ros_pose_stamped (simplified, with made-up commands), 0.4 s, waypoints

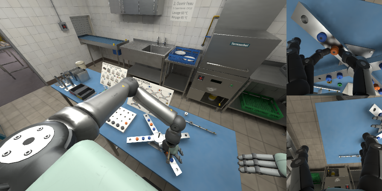R 397 -324 335, 0 0 -100, 0 100 0, 126, tips 0 -75 145, 23 74 147, 0 74 147, -23 74 147. L 380 0 87, 0 -8 -100, -10 99 -8, 16, tips 0 18 145, 23 -83 143, 0 -16 146, -23 -84 143. Base. Head 30 43. Camera 126 40 786, 63 37 -69, 50 -86 0
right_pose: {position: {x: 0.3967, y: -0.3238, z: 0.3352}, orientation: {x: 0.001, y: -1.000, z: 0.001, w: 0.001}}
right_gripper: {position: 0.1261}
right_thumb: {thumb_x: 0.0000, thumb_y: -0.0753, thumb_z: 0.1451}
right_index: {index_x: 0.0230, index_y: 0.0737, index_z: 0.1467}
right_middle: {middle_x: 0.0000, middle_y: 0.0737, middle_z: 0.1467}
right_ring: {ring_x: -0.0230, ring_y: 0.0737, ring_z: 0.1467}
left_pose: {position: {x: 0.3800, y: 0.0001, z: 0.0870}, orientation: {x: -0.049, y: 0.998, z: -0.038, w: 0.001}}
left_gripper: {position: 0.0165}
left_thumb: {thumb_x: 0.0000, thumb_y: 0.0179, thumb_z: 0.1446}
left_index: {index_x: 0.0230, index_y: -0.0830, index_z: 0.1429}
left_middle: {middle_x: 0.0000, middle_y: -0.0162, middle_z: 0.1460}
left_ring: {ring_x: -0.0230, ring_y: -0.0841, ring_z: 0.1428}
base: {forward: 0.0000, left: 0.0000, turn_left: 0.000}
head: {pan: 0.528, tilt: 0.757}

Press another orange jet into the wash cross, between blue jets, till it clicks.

right_pose: {position: {x: 0.3969, y: -0.3236, z: 0.3351}, orientation: {x: 0.000, y: -1.000, z: 0.001, w: 0.000}}
right_index: {index_x: 0.0230, index_y: 0.0736, index_z: 0.1468}
right_middle: {middle_x: 0.0000, middle_y: 0.0736, middle_z: 0.1468}
right_ring: {ring_x: -0.0230, ring_y: 0.0736, ring_z: 0.1468}
left_pose: {position: {x: 0.3798, y: 0.0004, z: 0.0925}, orientation: {x: -0.049, y: 0.998, z: -0.038, w: 0.001}}
left_gripper: {position: 0.0019}
left_thumb: {thumb_x: 0.0000, thumb_y: 0.0075, thumb_z: 0.1408}
left_index: {index_x: 0.0230, index_y: -0.0781, index_z: 0.1453}
left_middle: {middle_x: 0.0000, middle_y: 0.0001, middle_z: 0.1399}
left_ring: {ring_x: -0.0230, ring_y: -0.0813, ring_z: 0.1440}
base: {forward: -0.0002, left: -0.0001, turn_left: 0.000}
